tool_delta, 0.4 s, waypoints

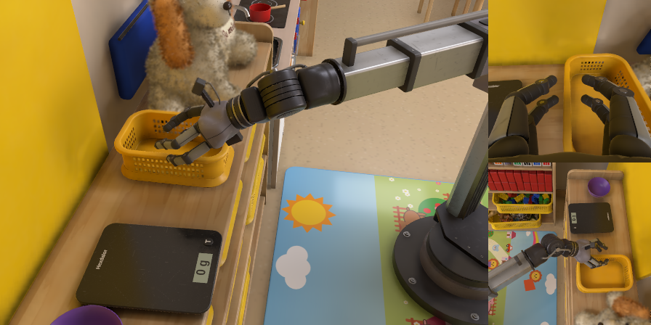R -143 549 705, -84 52 13, 15 0 99, 37, tips 18 -27 147, 18 27 146, -18 27 146, -18 -27 146. Camera 1397, 0 65 76, 100 0 0

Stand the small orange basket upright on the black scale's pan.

R478498524501483500486t500509498i500489498m500489498r500511498
